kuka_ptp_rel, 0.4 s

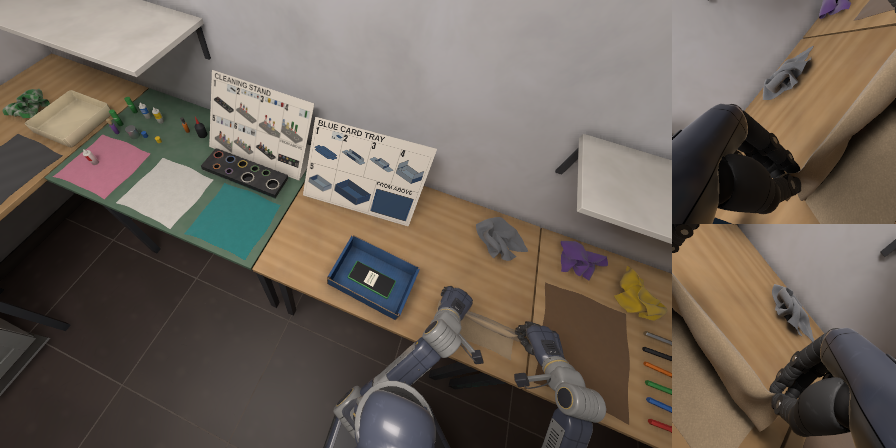R joints -3 -3 -2 127 7 -71 -15, 443 -144 78, 30 -1 -95, 91 32 28, 0, tips 15 47 122, 21 57 126, 4 55 125, -12 50 121, -27 52 109. L joints 38 6 -64 119 -5 -68 4, 461 61 70, 32 0 -95, -88 37 -30, 0, tips 15 -39 125, 21 -52 126, 5 -50 127, -13 -47 121, -28 -49 109. Torso joints 500. Base. Camera 61 334 1004, 48 15 -86, 37 -93 5

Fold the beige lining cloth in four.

R: PTP_REL {A1 -0.71, A2 -13.17, A3 -0.51, A4 -1.75, A5 -0.62, A6 20.96, A7 -2.29}
L: PTP_REL {A1 1.23, A2 -19.69, A3 8.94, A4 -1.37, A5 -1.07, A6 18.88, A7 -19.12}
